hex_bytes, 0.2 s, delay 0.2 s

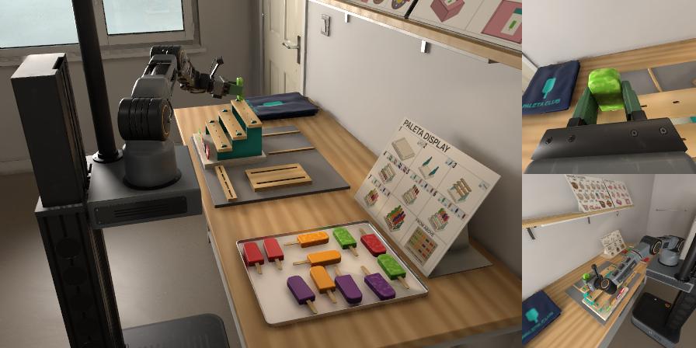R -98 548 1826, 94 26 24, 25 -1 -97, 39. Base. Camera 775, -1 45 89, 100 1 0

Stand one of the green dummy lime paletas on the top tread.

7C080481181F80280679E800800800
